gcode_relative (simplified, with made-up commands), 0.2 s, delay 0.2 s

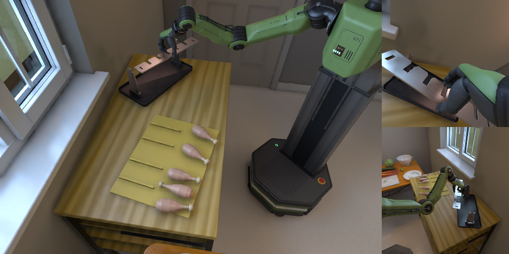R 536 -573 217, 0 1 -100, 14 -99 -1, 46, tips 16 15 124, 24 75 125, 6 76 125, -10 43 55. Base. Camera 1119 310 913, -41 -51 -76, -78 62 1

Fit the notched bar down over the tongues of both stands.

G91 G1 X3.9 Y-21.6 Z0.7 A0.0 B0.1 C0.9 S30.2
M100 (thumb) -1.2 0.0 0.0
